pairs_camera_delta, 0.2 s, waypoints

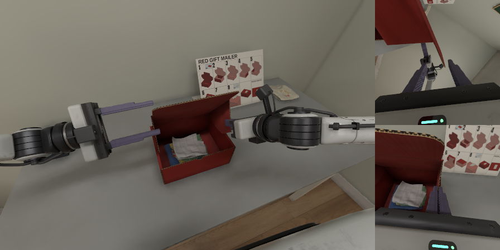R 149 -9 537, -24 -7 97, 96 -17 22, 2. L -91 -17 385, 95 -23 22, -20 -97 -16, 63. Base. Head -16 46. Camera 586, 0 -70 -72

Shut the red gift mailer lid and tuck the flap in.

R: position x=+0 y=+0 z=+0 rotation rx=+0.0 ry=-0.2 rz=+0.2 grip=-2 | L: position x=+12 y=-3 z=+3 rotation rx=+0.0 ry=-0.1 rz=-0.1 grip=-10 | base forward=+0 left=+0 turn_left=+0.0
